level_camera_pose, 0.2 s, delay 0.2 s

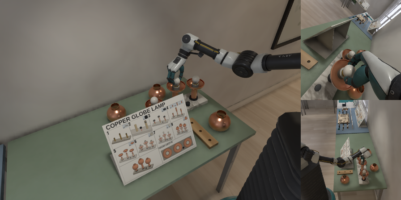R 119 628 928, 0 100 0, -82 0 -58, 37, tips 15 19 124, 24 70 125, 6 70 125, -10 40 59, -21 41 53. Base. Camera 857, -3 64 77, 100 5 0
R530657482500600500418500442037t500500500i500500500m500500500r500500500l500500500 B500500500

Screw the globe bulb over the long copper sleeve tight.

R530657482501600500409501458022t501521496i499489497m500490497r499501498l500501498
